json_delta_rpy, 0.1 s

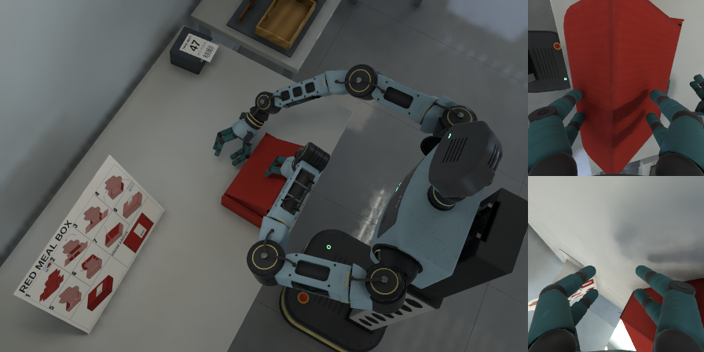R 615 -30 54, 24 71 -66, -82 -21 -53, 52, tips 19 -34 131, 19 34 131, -19 34 131, -19 -34 131. L 406 -13 145, 23 -1 -97, 97 -4 23, 89, tips 19 53 131, 19 -53 131, -19 -53 131, -19 52 132. Base. Camera 327 604 1594, 9 -38 -92, -87 -47 11

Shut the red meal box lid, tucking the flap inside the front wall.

{"left": {"position": {"x": 4.6, "y": 0.0, "z": 3.8}, "rotation": {"roll": -0.1, "pitch": -1.5, "yaw": 0.0}}}
